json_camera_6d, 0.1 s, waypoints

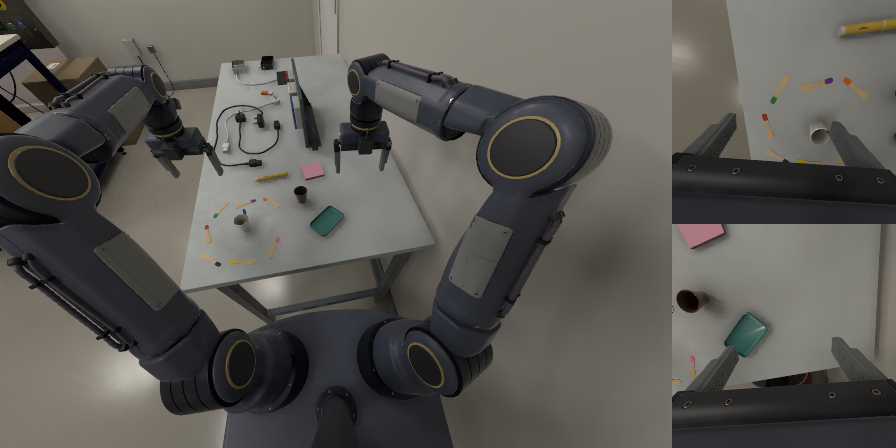R 66 -157 616, 0 55 84, 100 -6 4, 110. L -386 -146 625, 0 55 84, 100 -6 4, 110. Camera 618, 0 -55 -84
{"right": {"position": [0.066, -0.157, 0.616], "rotation": [-0.076, -0.833, 0.549, 0.997, -0.064, 0.042], "gripper": 0.110}, "left": {"position": [-0.386, -0.146, 0.625], "rotation": [-0.077, -0.833, 0.548, 0.997, -0.064, 0.042], "gripper": 0.110}}

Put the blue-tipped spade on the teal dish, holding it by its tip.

{"right": {"position": [0.066, -0.157, 0.616], "rotation": [-0.076, -0.833, 0.549, 0.997, -0.064, 0.042], "gripper": 0.110}, "left": {"position": [-0.386, -0.146, 0.625], "rotation": [-0.077, -0.833, 0.548, 0.997, -0.064, 0.042], "gripper": 0.110}}
